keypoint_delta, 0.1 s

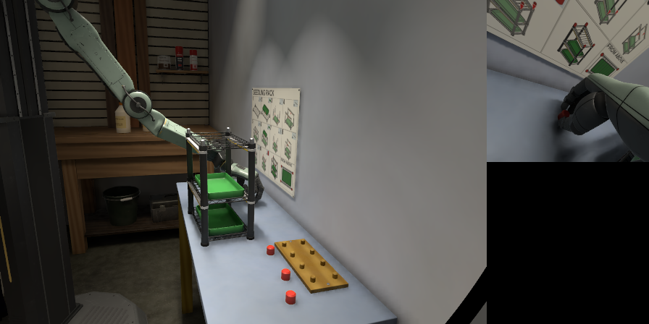R 45 449 1250, 23 97 -6, 94 -24 -25, 17, tips 19 37 149, 31 73 150, 8 75 151, -13 48 80. Base. Camera 476, 0 23 97, 100 -2 0

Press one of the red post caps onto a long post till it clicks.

R500500500515497496485505503t502510497i500498499m499495498r500500498 B500500500
